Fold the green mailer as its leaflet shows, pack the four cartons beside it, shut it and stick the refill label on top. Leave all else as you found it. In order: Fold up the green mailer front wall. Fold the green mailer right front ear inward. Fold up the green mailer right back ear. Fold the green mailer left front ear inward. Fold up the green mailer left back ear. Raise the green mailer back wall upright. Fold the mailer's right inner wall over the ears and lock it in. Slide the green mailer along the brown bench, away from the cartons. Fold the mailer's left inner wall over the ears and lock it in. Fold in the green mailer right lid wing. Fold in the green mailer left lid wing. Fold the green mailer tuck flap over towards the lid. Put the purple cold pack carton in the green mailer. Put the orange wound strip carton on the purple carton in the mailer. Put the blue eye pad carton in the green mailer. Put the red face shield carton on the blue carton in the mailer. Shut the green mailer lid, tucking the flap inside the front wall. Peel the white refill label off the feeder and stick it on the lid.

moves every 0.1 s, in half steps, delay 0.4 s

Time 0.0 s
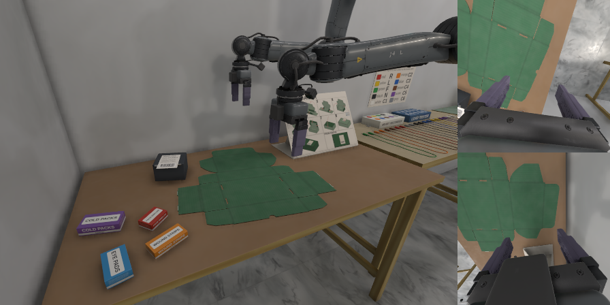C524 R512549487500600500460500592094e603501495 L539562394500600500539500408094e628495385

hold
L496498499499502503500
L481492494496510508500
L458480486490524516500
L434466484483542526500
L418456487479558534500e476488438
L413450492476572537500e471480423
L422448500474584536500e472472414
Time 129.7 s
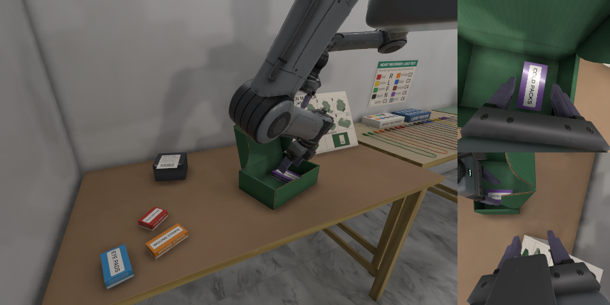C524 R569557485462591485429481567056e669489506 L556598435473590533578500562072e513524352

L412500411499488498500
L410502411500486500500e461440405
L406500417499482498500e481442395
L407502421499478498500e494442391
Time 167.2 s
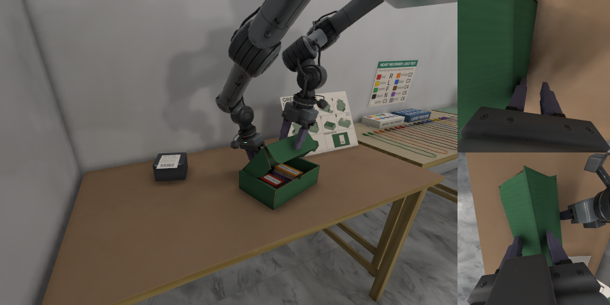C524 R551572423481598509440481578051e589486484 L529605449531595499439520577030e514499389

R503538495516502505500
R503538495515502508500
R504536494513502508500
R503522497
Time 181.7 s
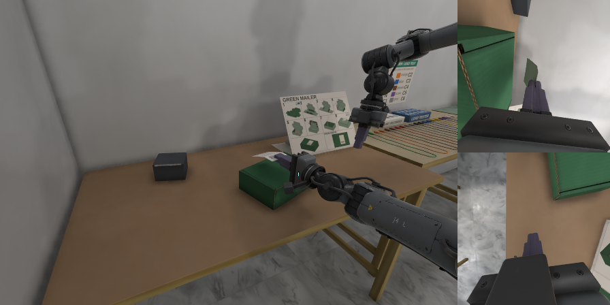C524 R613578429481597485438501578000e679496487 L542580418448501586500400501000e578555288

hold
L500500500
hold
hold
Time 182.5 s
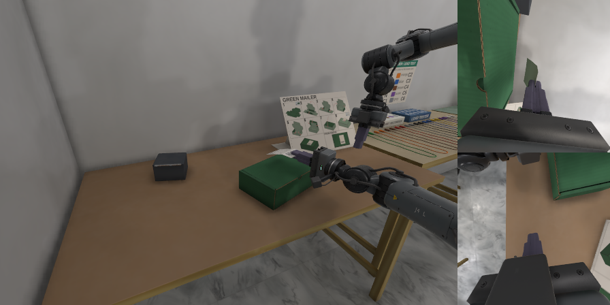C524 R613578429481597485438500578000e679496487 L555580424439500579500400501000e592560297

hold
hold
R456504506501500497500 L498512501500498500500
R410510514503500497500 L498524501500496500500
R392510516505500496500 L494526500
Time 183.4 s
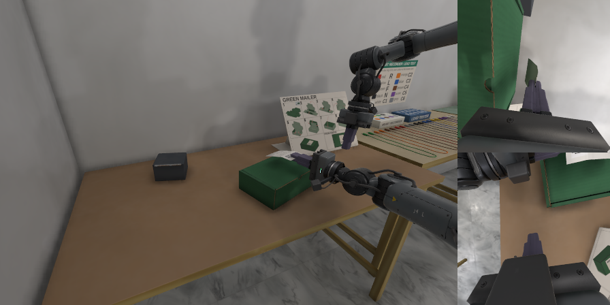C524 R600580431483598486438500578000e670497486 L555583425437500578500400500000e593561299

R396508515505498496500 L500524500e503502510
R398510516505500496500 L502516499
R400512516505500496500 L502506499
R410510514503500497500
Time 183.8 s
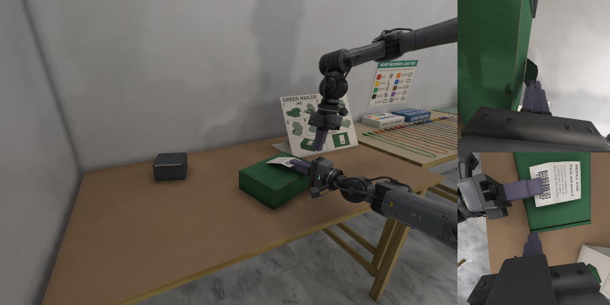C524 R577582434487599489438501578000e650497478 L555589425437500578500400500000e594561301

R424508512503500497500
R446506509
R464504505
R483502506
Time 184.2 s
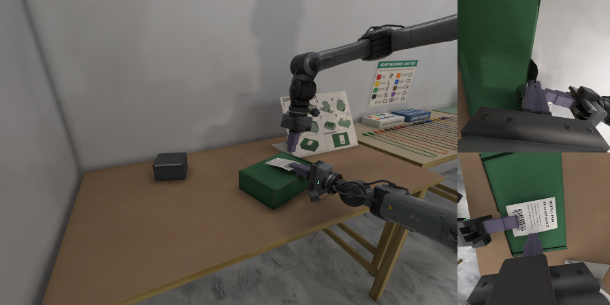C524 R554584437491599491437501578000e630495465 L555592425437500578500400500000e594562302

hold
R501500502
hold
R500504500
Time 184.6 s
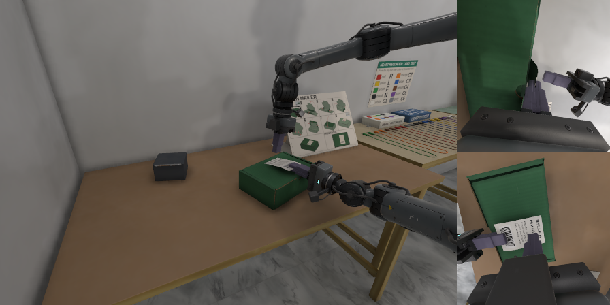C524 R543585439492599492437501578000e618494452 L555592425437500578500400500000e594562302

R500520500
R499536498502500499500
R499542498
R499540498
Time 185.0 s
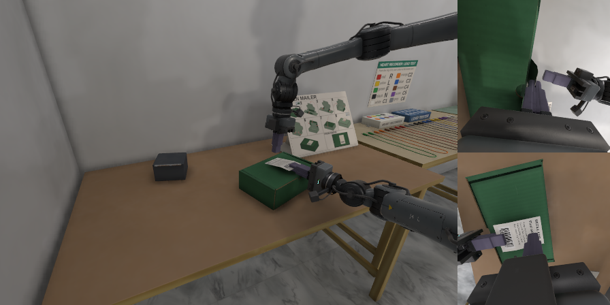C524 R543585439492599493437501578000e618494452 L555592425437500578500400500000e594562302

R500530500
R498516501
R499510498
R500512500
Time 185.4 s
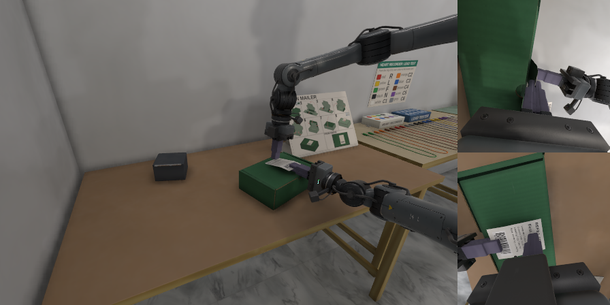C524 R543593439492599493437500578000e617498449 L555592424437500578500400500000e594562302

hold
R502512499
hold
hold
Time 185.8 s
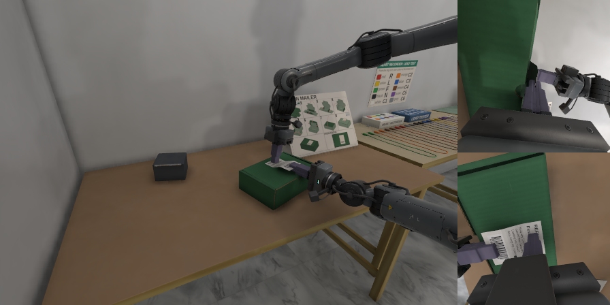C524 R543596439492599493437500578000e617500447 L555592425437500578500400500000e594562302

L499498498495500497514
L499496498491500492500
L499496498489498491500
L501498497489498493500
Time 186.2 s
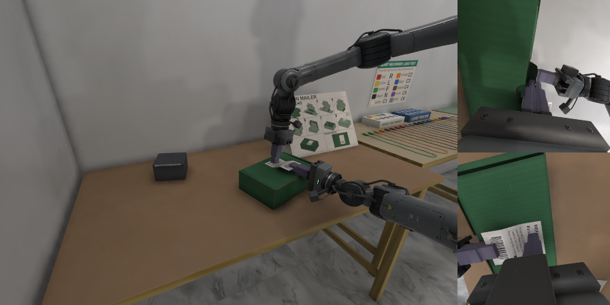C524 R543596439493600494437500578000e616500446 L555592425437500578500400500000e594562302

L501498497491500492500
L503498497491502490500
L513498483492500494500
L525494467494500496500
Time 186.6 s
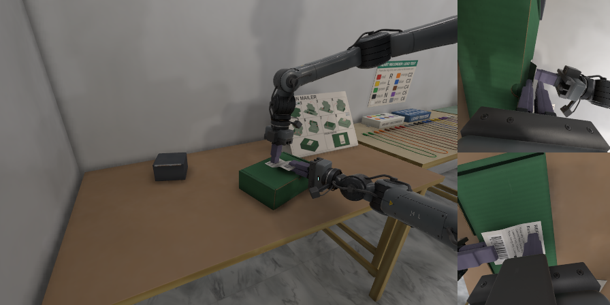C524 R543596439492600494437500578000e616500446 L555591425437509577495400507015e593561301

L538488454491500492500
L540476449486500488500
L545466445480500483500
L543464446477500482500
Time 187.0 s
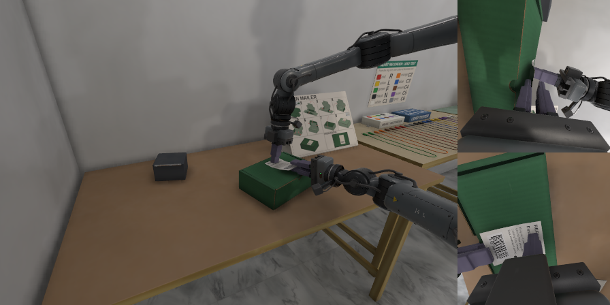C524 R543596439492600494437500578000e616500446 L557591423438517577490401513015e593561298

L528476464484500488500
hold
hold
hold
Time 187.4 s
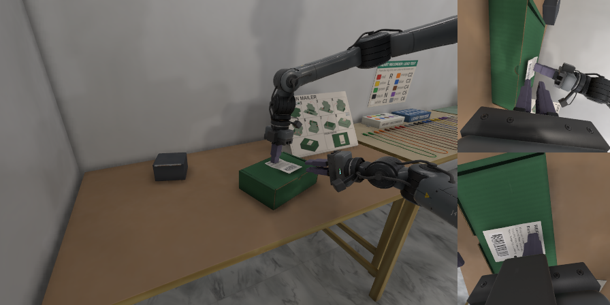C524 R543596439492600494437500578000e616500446 L566585411441532574480405525015e596558287

R509498489
R518488477
R529486465
R534494462
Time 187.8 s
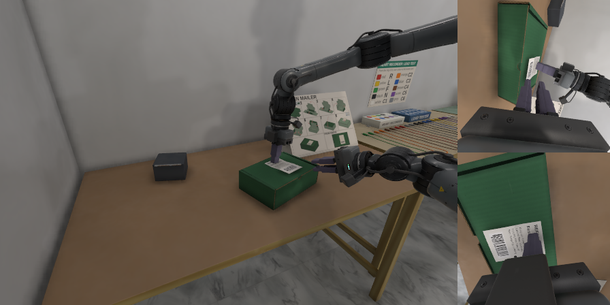C524 R543596439492600494437500578000e616500446 L568583408442538572477408530015e598557284

R522506472
R507514489
R499516498
R500512500
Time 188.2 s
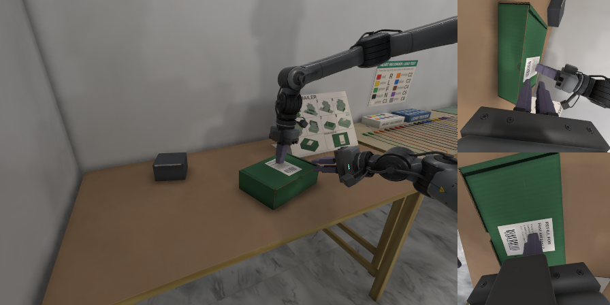C524 R548594433492599494437500578000e619500451 L568583408442538572477407530015e598557284

R508496491e502490508
R517482480e507486517
R529478465
R535488457
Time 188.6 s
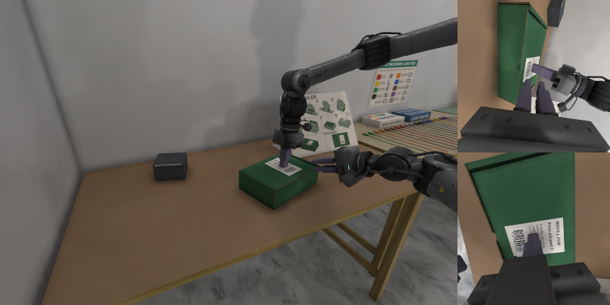C524 R549596431492599493437500578000e621502453 L568583408442538572477407530015e598557284

R524506471
R507518489
R498520501
R499520503
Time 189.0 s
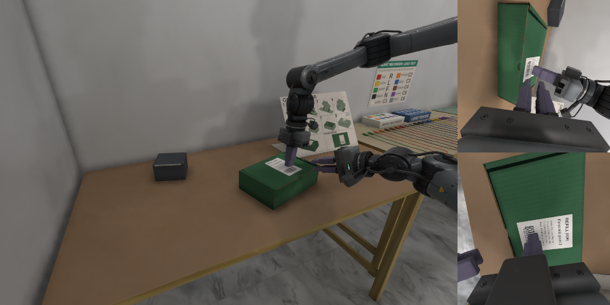C524 R554593425492599494437500578000e623500456 L568583408442538572477407530015e598558284

R502514499
hold
hold
R505476503498500501540 L489488485500500500526
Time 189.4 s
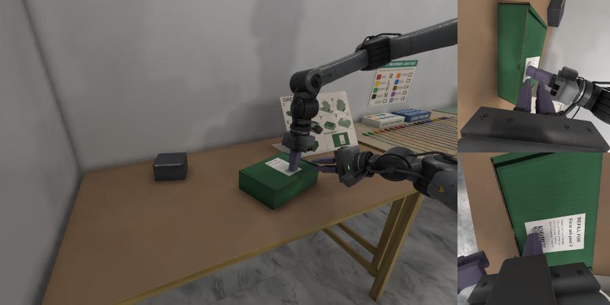C524 R556596423492599493437500578000e624502456 L568583408442538572477407530015e598557284

R515444508 L476474470
R536436526498500507500 L468468466
R558446544496500514500 L468470466
R577454555494500514500 L472472467
R579458556496500514500e611480578 L475474468e467476469
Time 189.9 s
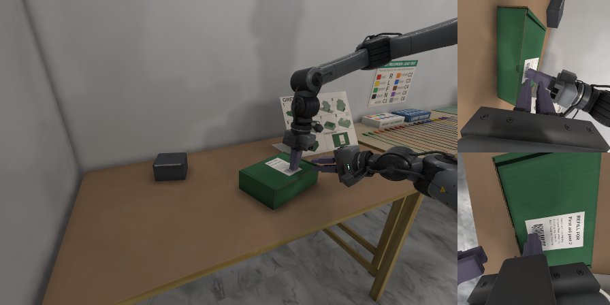C524 R557593423492599493437501578000e624502457 L566581406442538572477407530015e597557283

R568464547495500512500e601480560 L481482481
R557470540495498510500e589488543
R543478530496498508500e568490528
R528486520497500505500
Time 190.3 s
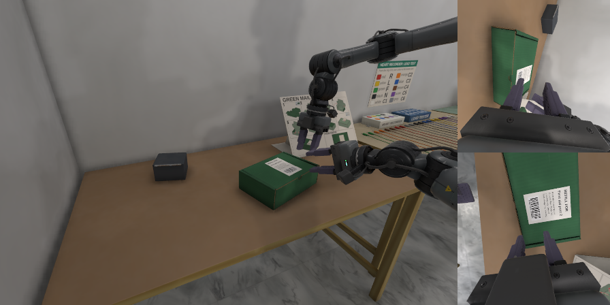C524 R571581433483598490437496578040e641498473 L560574398442538572476408530041e591552274

R511494509
R503498501
R500500500500500500500
R500500500
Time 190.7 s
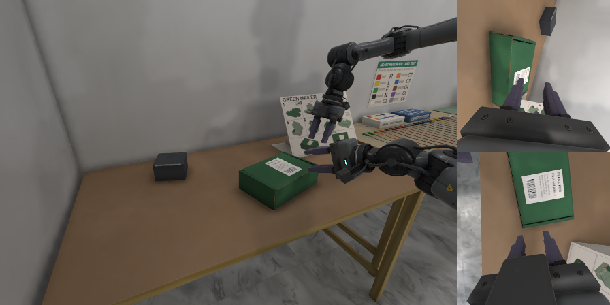C524 R582575441475596488437494578040e661494484 L558573397442538572476407530041e588550272

hold
hold
hold
hold
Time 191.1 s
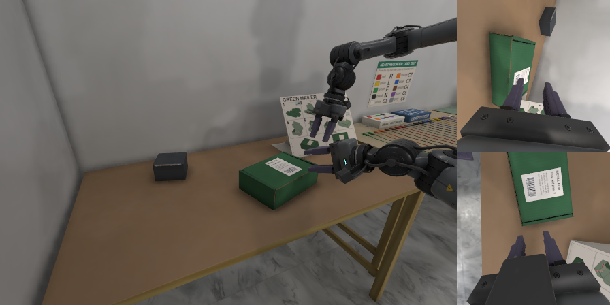C524 R583574442475596488437494578040e663494485 L558573397442538572477407530041e588551272

hold
hold
hold
hold
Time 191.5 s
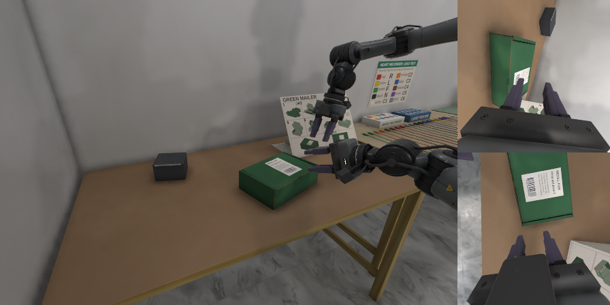C524 R583574442475596488437494578040e663494485 L558573397442538572477407530041e588551272

hold
hold
hold
hold
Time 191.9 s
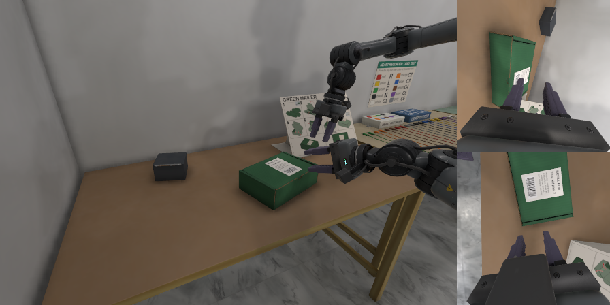C524 R583574442475596488437494578040e663494485 L558573397442538572477407530041e588551272

done
